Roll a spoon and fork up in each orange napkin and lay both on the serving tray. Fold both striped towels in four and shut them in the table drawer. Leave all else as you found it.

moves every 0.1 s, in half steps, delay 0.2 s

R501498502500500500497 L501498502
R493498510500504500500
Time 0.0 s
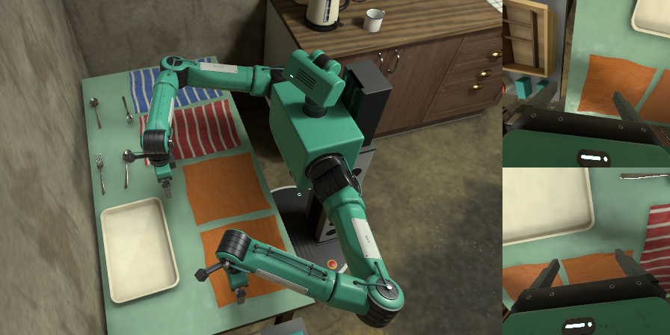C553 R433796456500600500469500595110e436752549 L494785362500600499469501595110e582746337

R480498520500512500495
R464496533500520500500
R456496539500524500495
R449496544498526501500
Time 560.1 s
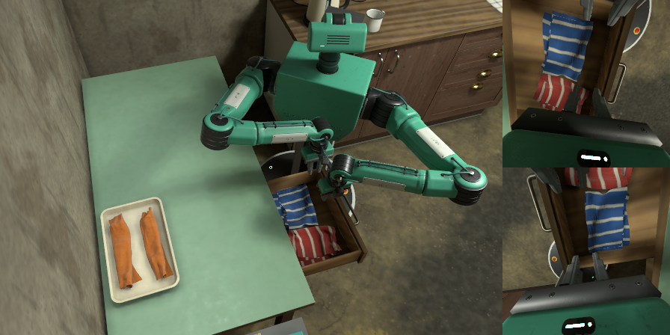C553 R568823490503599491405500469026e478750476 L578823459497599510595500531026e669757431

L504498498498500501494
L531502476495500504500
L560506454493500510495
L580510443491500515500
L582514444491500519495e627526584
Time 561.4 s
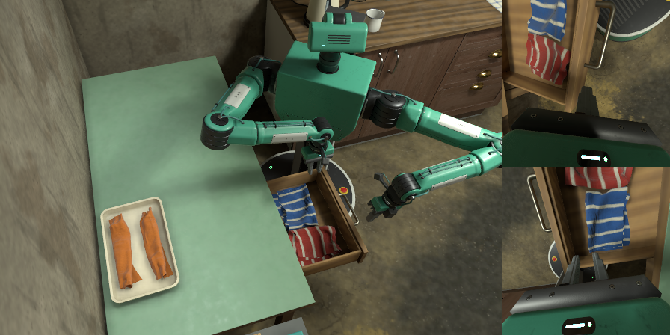C553 R568823490503599491405500469026e477750476 L619834441464593494589536529000e722769482

L519550533495500513500
L506552539494500511500
L494550542493498510500e505502522
Re503494501 L486546543493496505500e501506502
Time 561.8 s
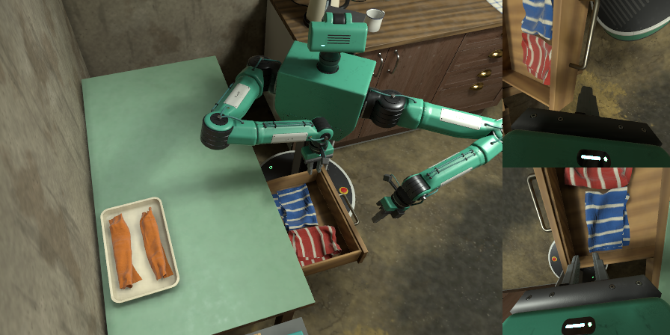C553 R568823490503599491405500469026e477750476 L624844447455589490585546527000e727770495

L480542539495498502500
L476536535495498502500
L473528527
L472518517
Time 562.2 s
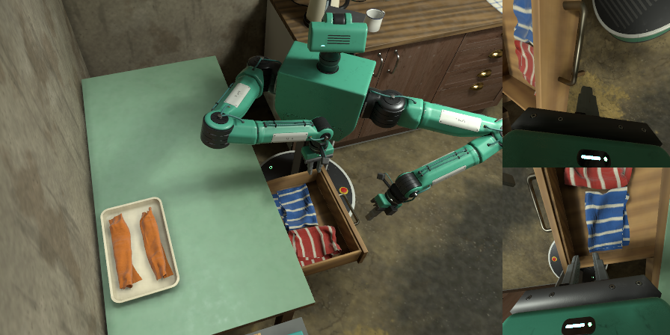C553 R568823490503599491405500469026e478749476 L620854455453587485583550526000e726770493

L482508508
hold
L499498503
hold
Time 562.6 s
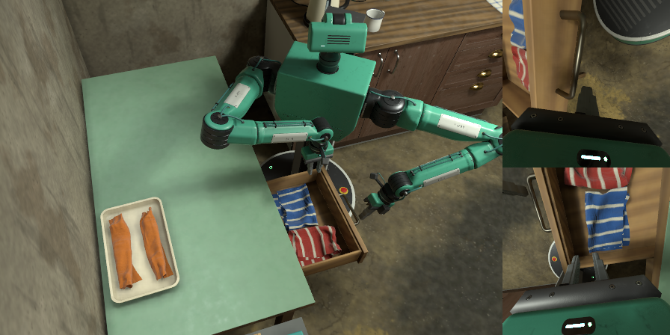C553 R568823490503600491405500469026e478749476 L616856457452587485582550527000e724771488

hold
hold
L500498500
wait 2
L498498501
hold
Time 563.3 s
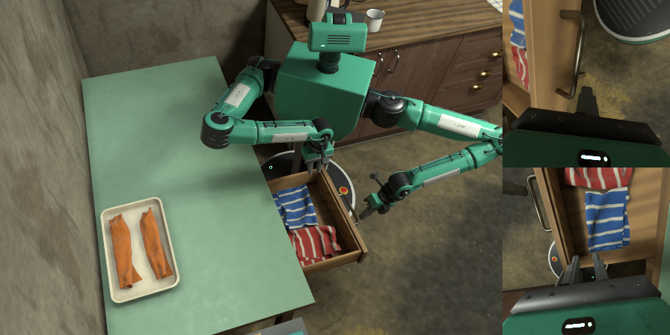C553 R568823490503599491405500469026e478749476 L616856457452587485582550527000e724771488

hold
L494498501
L486498498
L483498496
L483500496
L479498496
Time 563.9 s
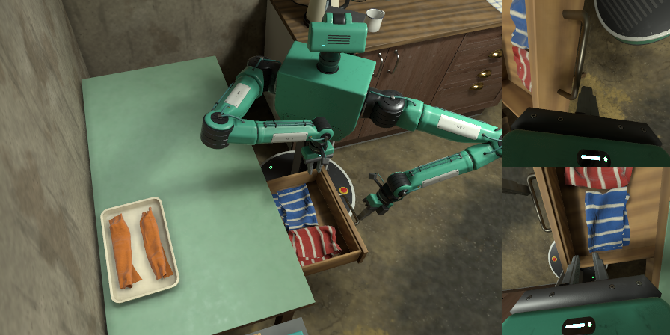C553 R568823490503599491405500469026e478749476 L615856456452587485582550526000e724771486

L473498494
L464498492
L458498490
L454498490e466502438
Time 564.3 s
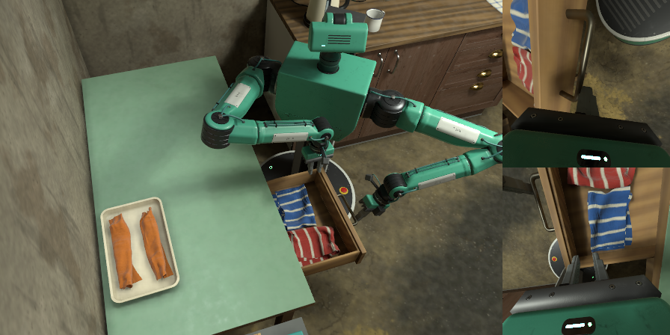C553 R568823490503599490405500469026e478749476 L610856455453587485583550527000e720773477

L451498489
L448498490
R499500503 L445498489
L442496488
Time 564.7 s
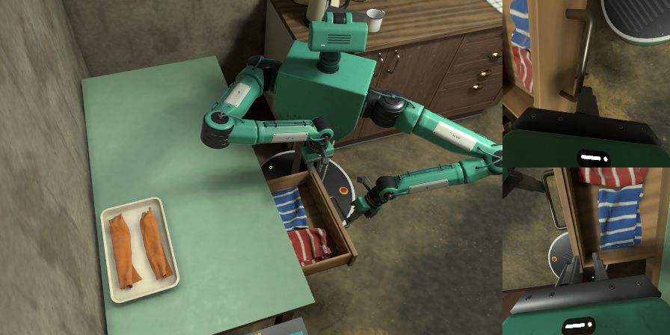C553 R568823490503599490405500469026e478749476 L601856452453587484583549527000e712773465

L441496489
L440496487
L438496488
L436496489e443504444
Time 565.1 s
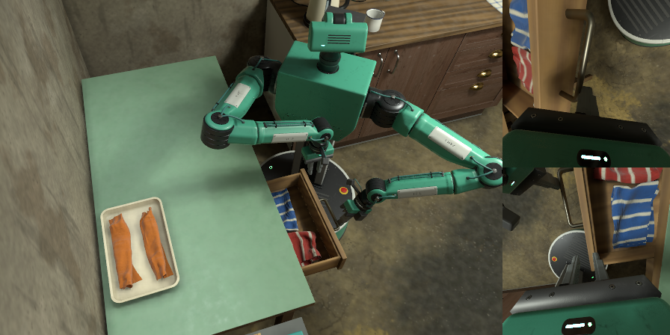C553 R568823490503600491405500469026e478749476 L590856449453587484583549527000e702776453

L436498489e439500446
L434496490e437506451
L436496489e438510458
L436496489
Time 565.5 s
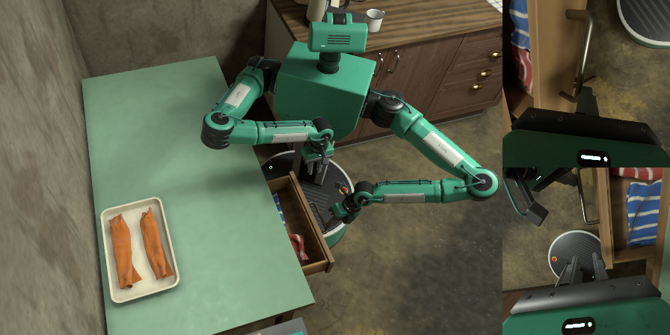C553 R568823490503600491405500469026e478749476 L579856445453587484583549527000e690776442

L436496489
L436496489
L439496490
L441496491
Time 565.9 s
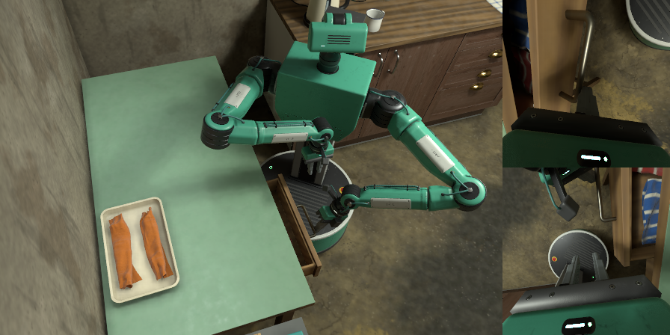C553 R568823490503600491405500469026e478749476 L567856442453587484583549527000e678778435

L444496492
L447496493
L447496495
L450496496
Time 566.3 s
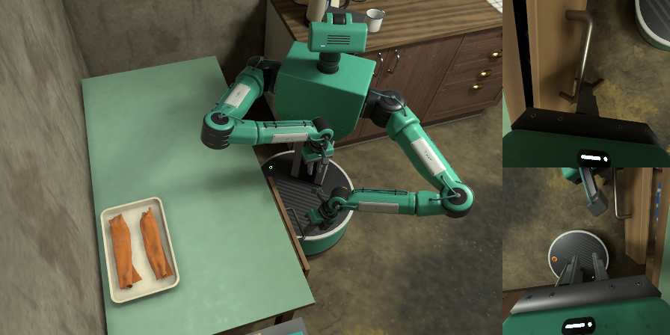C553 R568823490503600491405500469026e478749476 L557857438453587484583549527000e668779430

L455496496
L460496498
L465494500
L475494502
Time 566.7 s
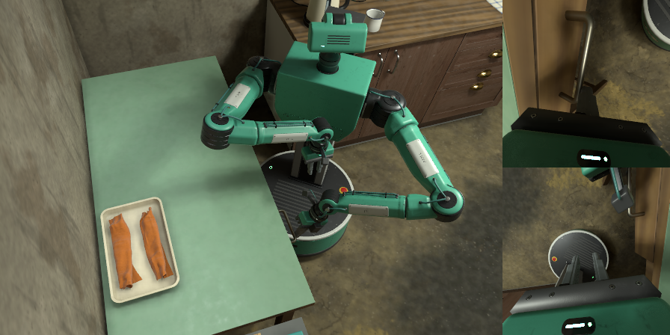C553 R568823490503600491405500469026e478749476 L549857436453587484583550527000e660780427

hold
hold
hold
L489494505
L486494504
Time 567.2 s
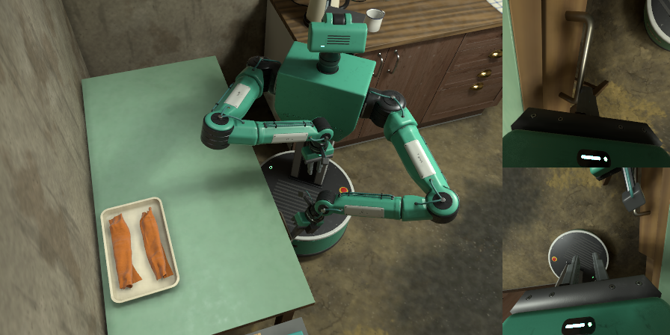C553 R568823490503600491405500469026e478749476 L547857436453587484583549527000e658780427

L484494503e489494496
L484494503
L481494502
L481494502
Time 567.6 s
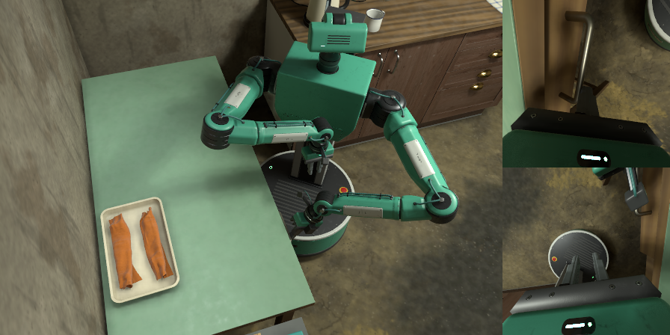C553 R568823490503599491405500469026e478749476 L545857435453587484583549527000e656779426

L484494503
L486494504
L486494504
hold
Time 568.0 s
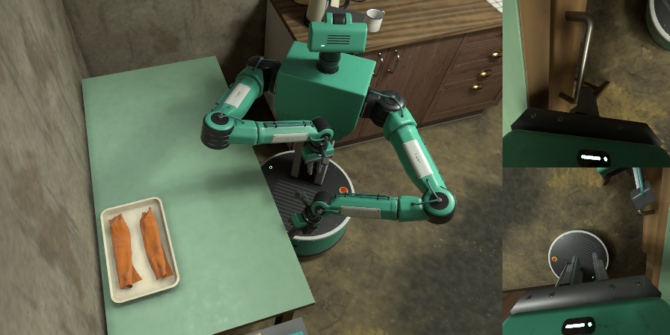C553 R568823490503600491405500469026e478749476 L544857435453587484583549527000e655779426

hold
R497492503500500500517 L524484509
R496484506500500500534 L559472515501502502525
R499478507 L587458514505500491500
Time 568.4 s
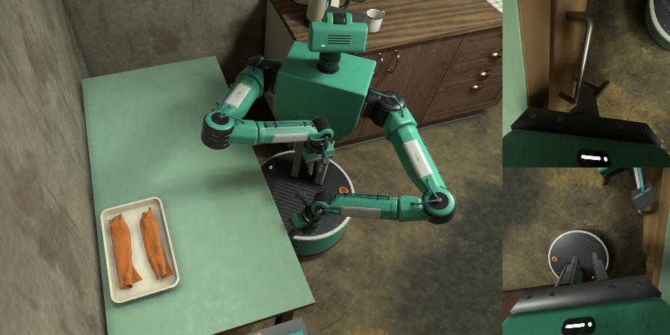C553 R568823490503600491405500469038e478749476 L545856435453587484583550526000e656778426

R501478506498500501517 L589446504508500479540
R498480505 L580430493509500470533
R496480506500500500517 L571416486510502467540
R498480505 L564406481510502467532e517420514
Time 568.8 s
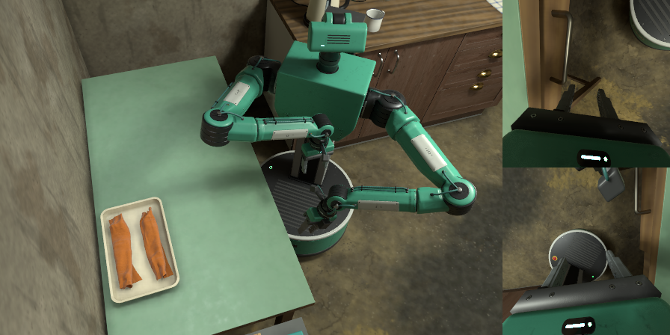C553 R568819491503599490405500469076e477746477 L562845436464592488588538529057e670767430

R499480507499500498517 L559402476511500467531e510428513
R499480507 L553402472511500467500e500434511
R498480505500500500500 L547408473510500469500e495444509
R499486503 L528438483506502480500
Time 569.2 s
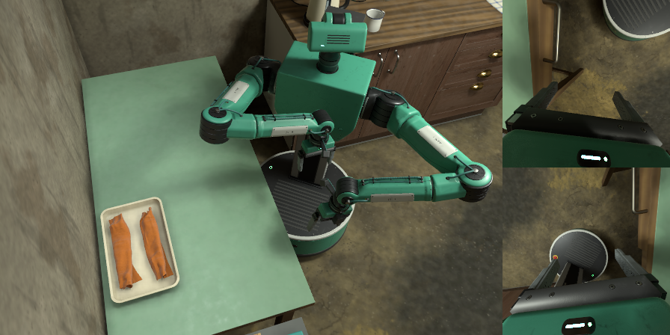C553 R568815492504599490405500469110e477744478 L575826431486599495594515531110e674752433

L511474495
L501496502501500497500
hold
hold
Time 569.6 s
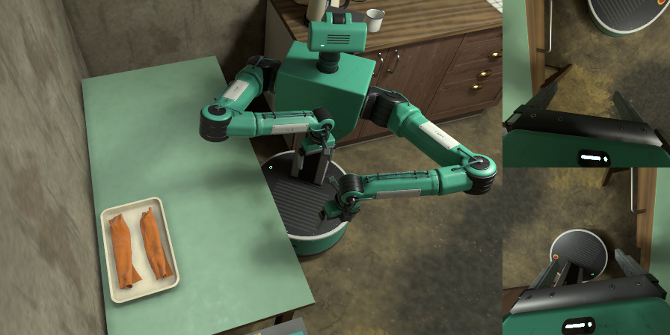C553 R568813492503599490405500469110e477743478 L579818428494600498595506530110e673748434

hold
hold
hold
hold
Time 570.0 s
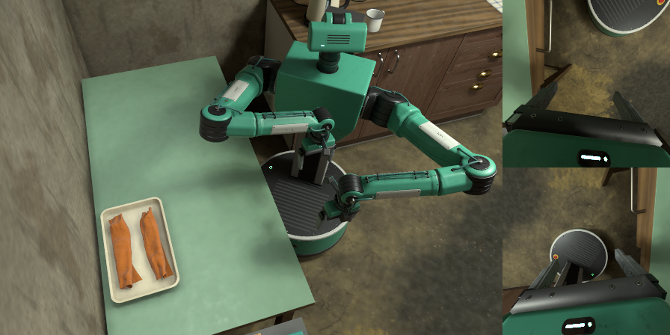C553 R568813492503599490405500469110e477743478 L579818429495600498595506531110e673748434

hold
hold
hold
hold
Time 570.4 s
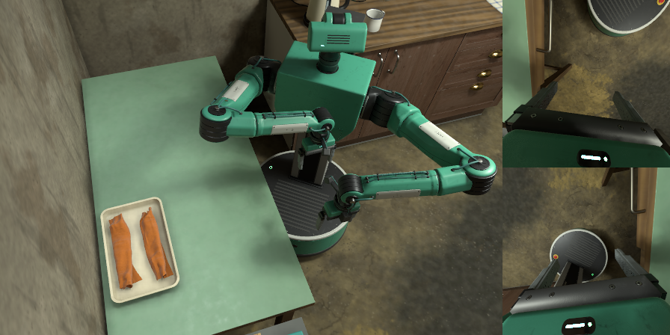C553 R568813492503599490405500469110e477743478 L579818429495600498595506531110e673748434

done
